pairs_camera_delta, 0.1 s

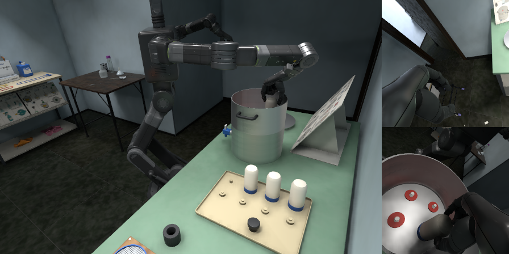R 349 -115 980, 8 87 48, -74 -27 62, 29, tips 14 16 124, 15 76 126, 6 43 74, -10 40 66, -22 39 59. L 242 -517 1536, 8 88 48, -100 8 2, 26, tips 15 -26 124, 24 -67 125, 6 -67 125, -10 -41 66, -21 -39 60. Base. Camera 641, -8 -87 -48

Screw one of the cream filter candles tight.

R: position x=+0 y=+0 z=+0 rotation rx=-0.1 ry=+0.5 rz=+0.2 grip=-3 thumb thumb_x=+1 thumb_y=+3 thumb_z=+0 index index_x=+1 index_y=-4 index_z=+0 middle middle_x=+0 middle_y=+0 middle_z=+0 ring ring_x=+0 ring_y=+0 ring_z=+0 little little_x=+0 little_y=+0 little_z=-1 | L: position x=+0 y=+0 z=+0 rotation rx=-0.1 ry=+0.0 rz=+0.0 grip=-1 thumb thumb_x=+0 thumb_y=+0 thumb_z=+0 index index_x=+0 index_y=-1 index_z=+0 middle middle_x=+0 middle_y=+0 middle_z=+0 ring ring_x=+0 ring_y=+0 ring_z=+0 little little_x=+0 little_y=+0 little_z=+0 | base forward=+0 left=+0 turn_left=+0.0
